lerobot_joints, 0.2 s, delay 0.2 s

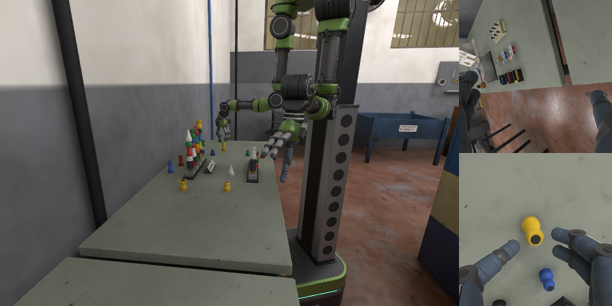R joints 39 -5 93 -11 -58 -159, 369 -465 83, -9 12 -99, -55 82 15, 37, tips 0 -27 145, 12 27 146, -12 27 146. L joints 43 -6 116 0 -105 0, 405 523 242, 52 49 -70, -51 -47 -72, 126, tips 0 75 145, 12 -74 147, -12 -74 147. Torso joints 800. Base. Camera 658 1074 462, -20 -93 -29, -98 21 0
{"right_j1.pos": 38.6, "right_j2.pos": -5.4, "right_j3.pos": 93.3, "right_j4.pos": -10.6, "right_j5.pos": -58.0, "right_j6.pos": -159.5, "right_grip.pos": 29, "right_thumb_x.pos": 0.0, "right_thumb_y.pos": -27.1, "right_thumb_z.pos": 145.3, "right_index_x.pos": 11.5, "right_index_y.pos": 26.6, "right_index_z.pos": 146.3, "right_middle_x.pos": -11.5, "right_middle_y.pos": 27.2, "right_middle_z.pos": 146.2, "left_j1.pos": 42.9, "left_j2.pos": -6.0, "left_j3.pos": 116.5, "left_j4.pos": -0.3, "left_j5.pos": -104.7, "left_j6.pos": -0.1, "left_grip.pos": 100, "left_thumb_x.pos": 0.0, "left_thumb_y.pos": 75.2, "left_thumb_z.pos": 145.4, "left_index_x.pos": 11.5, "left_index_y.pos": -74.1, "left_index_z.pos": 146.5, "left_middle_x.pos": -11.5, "left_middle_y.pos": -74.1, "left_middle_z.pos": 146.5, "t1.pos": 800.0, "forward.pos": 0.0, "left.pos": 0.0, "turn_left.pos": 0.0}

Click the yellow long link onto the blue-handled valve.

{"right_j1.pos": 38.6, "right_j2.pos": -3.9, "right_j3.pos": 84.2, "right_j4.pos": -11.7, "right_j5.pos": -50.4, "right_j6.pos": -157.8, "right_grip.pos": 20, "right_thumb_x.pos": 0.0, "right_thumb_y.pos": -20.7, "right_thumb_z.pos": 145.3, "right_index_x.pos": 11.5, "right_index_y.pos": 20.6, "right_index_z.pos": 146.2, "right_middle_x.pos": -11.5, "right_middle_y.pos": 21.1, "right_middle_z.pos": 146.1, "left_j1.pos": 42.9, "left_j2.pos": -6.0, "left_j3.pos": 116.5, "left_j4.pos": -0.3, "left_j5.pos": -104.7, "left_j6.pos": -0.1, "left_grip.pos": 100, "left_thumb_x.pos": 0.0, "left_thumb_y.pos": 75.2, "left_thumb_z.pos": 145.4, "left_index_x.pos": 11.5, "left_index_y.pos": -74.1, "left_index_z.pos": 146.5, "left_middle_x.pos": -11.5, "left_middle_y.pos": -74.1, "left_middle_z.pos": 146.5, "t1.pos": 800.0, "forward.pos": 0.1, "left.pos": 0.1, "turn_left.pos": 0.0}
